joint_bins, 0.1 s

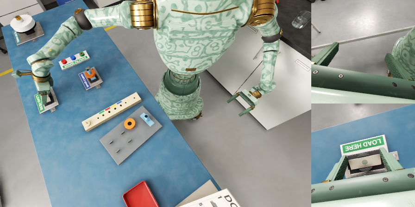R joints 132 114 -119 87 -143 73 20, 314 -777 894, 29 -47 -84, -86 -52 -1, 76. L joints -21 44 -4 95 128 -54 69, 313 288 667, 39 -75 -53, -91 -25 -32, 110. Torso joints 269. Base. Camera 713 -192 1570, -44 -1 -90, 2 100 -3

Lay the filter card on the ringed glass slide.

128 128 128 128 128 128 128 210 128 128 128 128 128 128 128 255 128 128 128 128
